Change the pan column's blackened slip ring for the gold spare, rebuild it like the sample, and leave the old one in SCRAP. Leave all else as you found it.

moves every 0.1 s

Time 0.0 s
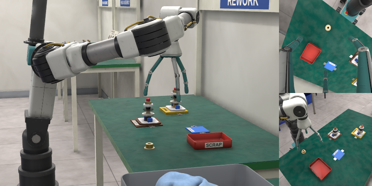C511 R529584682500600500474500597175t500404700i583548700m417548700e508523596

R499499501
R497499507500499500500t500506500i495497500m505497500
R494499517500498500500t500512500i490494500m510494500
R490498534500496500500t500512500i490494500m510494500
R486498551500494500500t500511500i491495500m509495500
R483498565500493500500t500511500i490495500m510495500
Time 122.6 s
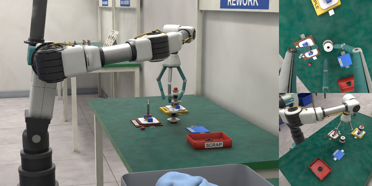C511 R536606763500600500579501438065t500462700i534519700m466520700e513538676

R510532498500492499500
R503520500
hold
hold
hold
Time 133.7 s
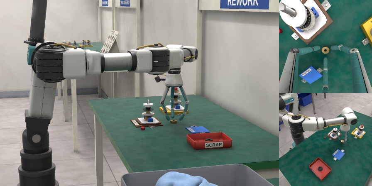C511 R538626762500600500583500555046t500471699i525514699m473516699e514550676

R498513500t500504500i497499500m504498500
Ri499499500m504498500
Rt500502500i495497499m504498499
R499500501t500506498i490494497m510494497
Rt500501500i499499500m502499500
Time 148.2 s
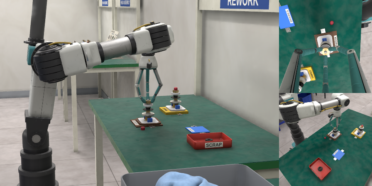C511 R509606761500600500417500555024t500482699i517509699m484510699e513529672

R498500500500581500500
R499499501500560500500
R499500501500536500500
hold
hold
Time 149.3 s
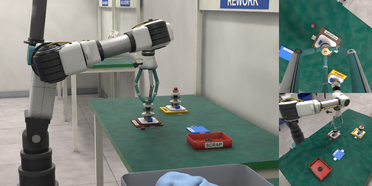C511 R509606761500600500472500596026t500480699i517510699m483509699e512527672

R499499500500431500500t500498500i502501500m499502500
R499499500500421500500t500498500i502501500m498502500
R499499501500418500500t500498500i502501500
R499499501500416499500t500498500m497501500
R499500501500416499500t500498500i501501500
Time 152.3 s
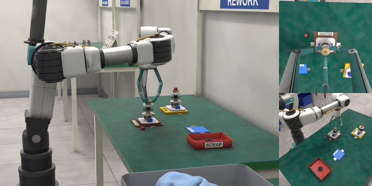C511 R509606761500600501527499596035t500476699i521512699m479512700e515540672

Rt500502500i498499500m502499500
R499499501499499499500t500504500i496498500m504498500
Rt500504500m504498500
Rt500504500i496498500m504498500
Rt500504500i496498500m504498500
Rt500499500i500499500m504497500
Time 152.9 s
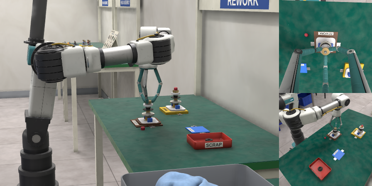C511 R509606761501600500526500597026t500480700i517510700m483510700e515540673

R499499500500504500500t500503499i495497498m505497498
R499500500500525500500t500508497i490494496m509494496
R498500500500549500500t500507498i492496497m506496497
R498499500500569500500e500497499
R498499501500579500500t500505499
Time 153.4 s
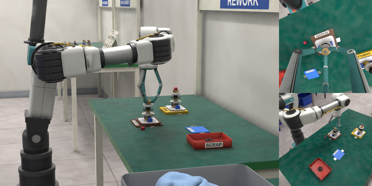C511 R509606761500600500568500574025t500481699i517510699m484510699e515540673

R499499501500583500500m506495498
R499499501500584500500m507494498
R499499501500585499500
R499499501500585499500i492496498
R499500501500585499500
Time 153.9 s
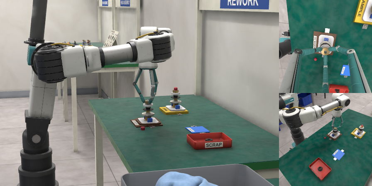C511 R509606761500600499596500473025t500481699i516509699m484509699e514538673

R499500501501585499500
R499500500501585499500
R499500500501585499500e500494498
R499500501500585500500
R499500501500585500500
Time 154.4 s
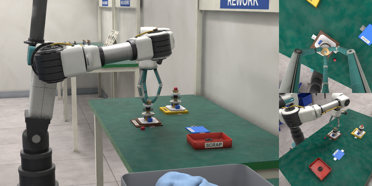C511 R509606761500600500518500402025t500481699i516509699m484509699e514536672

R499500501500585500500
R499500501500585500500
R499500501500585500500
R499500501500585500500t500506498i491496497m509494497
R499500501500585499500t500507498
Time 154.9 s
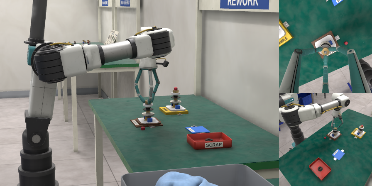C511 R509606761500600500420500440025t500481699i516510699m484510699e514534672

R499500500500585499500i490495497m510493496
R499500500500585499500
R499500500500585500500
R499500500500585500500m509493497e498491500
R499500500500585500500t500506498i491496497m507494497
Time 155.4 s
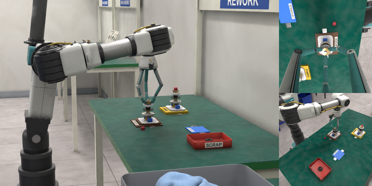C511 R509607761500600500411500545024t500481699i516510699m484510699e514531672

R499500500500585500500t500505499i492496498m506494498
R499500501500580500500i491496497m508494497
R499500501500560500500t500504499i493496498m506495498
R499500501500536500500t500505499i492496498m508494498
Rt500506498i491495497m509494497
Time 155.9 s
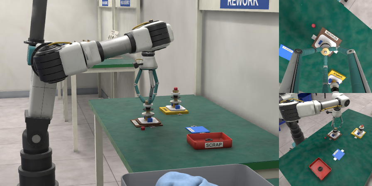C511 R509607761500600500472500596025t500481699i516509699m484509699e513528673

Rt500507498i489495497m509493497
hold
hold
R499499500t500505499i492496498m507495498
R499499500500496500500t500502499i497499499m502498499
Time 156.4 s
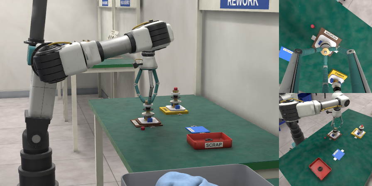C511 R509607761500600500477500597025t500481699i516510699m484509699e513528672

R499499500500475500500t500499500i501500500m500501500
R499499500500451500500t500499500i501501500m499501500
R499499501500431500500t500498500i502500500m499501500
R499499501500421500500t500497500i502501500m498501500
R498499501500417500500i502501500m498501500
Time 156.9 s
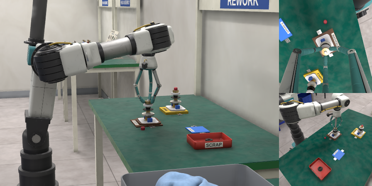C511 R509606761500600500420500560031t500478699i519511699m481511700e513530672

R498499500500416500500i502501500m497502500
R499499501500415499500t500499500m498501500
R499499501500415499500
R499500501500415499500i501500500
R498500501500415500500
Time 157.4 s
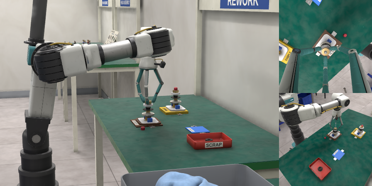C511 R509607761500600500411500455035t500476699i521512700m479512700e514533672

R498499500499415500500t500499501
R499499500499415500500
R499499500500415500500
R499499501500415500500
R499499501500415500500
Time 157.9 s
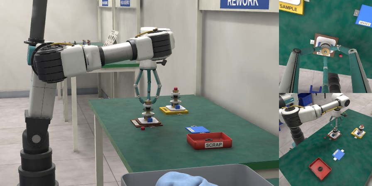C511 R509607761500600500502500400036t500475700i521512700m479512700e514536672

R499499501500415500500
R498499501500415500500
R499500500500415500500
R499500500500415500500
R499499500500416500500
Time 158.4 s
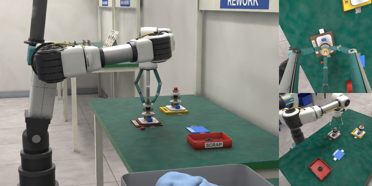C511 R509607761500600500590500457036t500475700i521512700m479512700e515538672

R499499501499416500500
R499499501499415500500
R499499501499415500500
R498499501500415500500
R498499500500415500500
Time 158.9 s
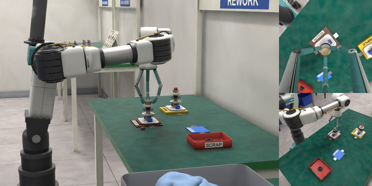C511 R509607761500600500578500562036t500475700i521512700m479512700e515540673

R498499500500419500500
R499499500500440500500
R499499501500464500500
hold
hold
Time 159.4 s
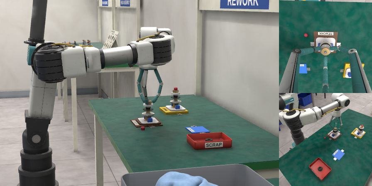C511 R509606761500600500526500597036t500475700i521512700m479512700e515540672

hold
hold
Rt500504500i497499500m503499500
Rt500506500i495498500m505498500
Rt500506500m505497500
Rt500506500i496497500m504497500
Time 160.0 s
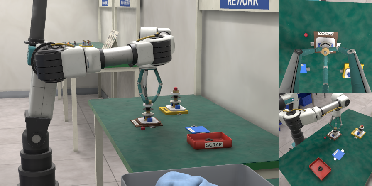C511 R509607761500600500525500597027t500480700i517510700m483510700e515540672

Rt500501500i496497500m500499500
R499499500499504500500t500505498i495497498m505497498
R499499500500525500500t500509496i490494496m511494496
R499499500500549500500t500508497i493496497m508495497e499495501
R499499501500569500500
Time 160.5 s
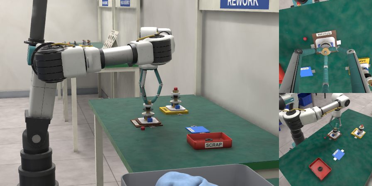C511 R509607761500600500551500586025t500482699i517509700m484510699e515540672

R499499501500579500500t500506499i492496498
R499499501500583500500
R499499501500584500500
R499499500500585499500
R499499500500585499500
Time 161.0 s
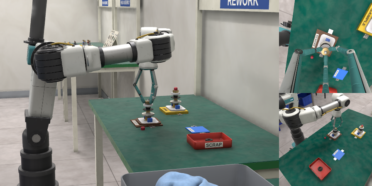C511 R509607761500600500600500495025t500481700i517509700m484510699e514538672

R499499501500585499500t500507498i491497497m506494498
R499499501500585500500
R499499501500585500500
R499499500500585500500
R498499500500585499500
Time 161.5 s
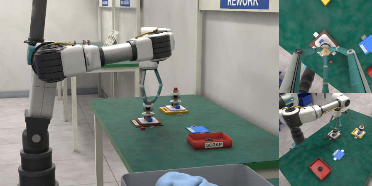C511 R509607761500600500540500408025t500481700i516510699m483510700e514537672

R498499500500585499500
R498499500500585500500m508495497
R499499500500585500500e499492501
R499500500500585500500
R499500500500585500500
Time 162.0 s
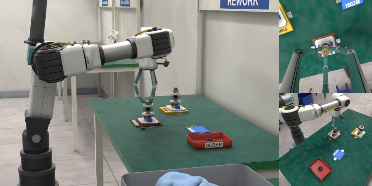C511 R509607761500600500444500417025t500481700i516510699m484510699e514534672

R498499500500585500500
R499499500500586500500
R499499501499586500500
R499500501499585500500
R499500501499585500500t500508498i491496497m509494497
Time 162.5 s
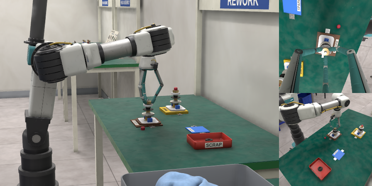C511 R509607761500600500403500524025t500482700i516510699m484510699e514532672

R498500500500585499500
R498499500500585499500i490495497m509493497
R498499500500581499500
R499500501500560500500
R499500501500536500500m510493497
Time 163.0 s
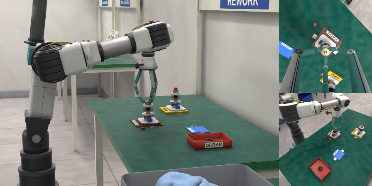C511 R509607761500600500469500595024t500482700i516510699m484510699e513528672

Rt500508497i490495496
R499499501500506500500t500509497i489494496
hold
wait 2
Rt500506498i492496497m508494497
R499498500500496500500t500502499i497499499m503498499
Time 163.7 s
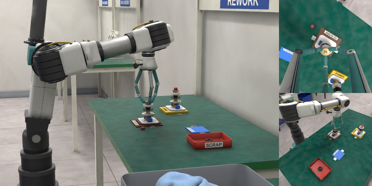C511 R509607761500600500477500597024t500482699i516510699m484510699e513528672

R499498500500477500500t500499500i501500500m499500500
R499498500500456500500t500499500i501501500m499501500
R499498501500438500500t500498500i502501500m498501500
R498499501500428500500t500498500i502501500m498502500
R498499501500425500500t500497500i503501500m498502500
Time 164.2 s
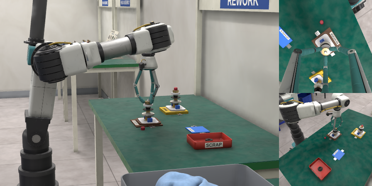C511 R509607761500600500431500572030t500479699i519512699m481511699e513530672

R498500500500423500500t500497500
R499499500500423500500m499501500
R499499500500423500500m499500500
R499499500500423500500
R499499501500423500500
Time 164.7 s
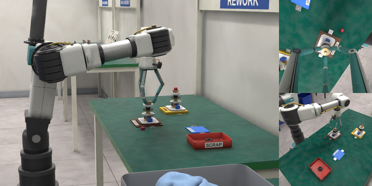C511 R509607761500600500400500490035t500476699i521512699m479512700e514533672

R499499501500423500500
R499499501500423500500
R499499501500423500500
R498499501500423500500
R498499501500423500500
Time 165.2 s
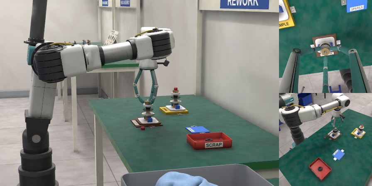C511 R509607761500600500465500406035t500476699i521512699m479512700e514536672

R498499500500423500500
R499499500500423500500
R499499500500423500500
R499500500500423500500
R499500501500426500500
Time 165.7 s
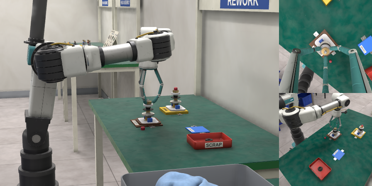C511 R509607761500600500561500420035t500476699i521512699m479512700e514537673

R499500501500445500500
R499499501
R499499501500486500500
hold
hold
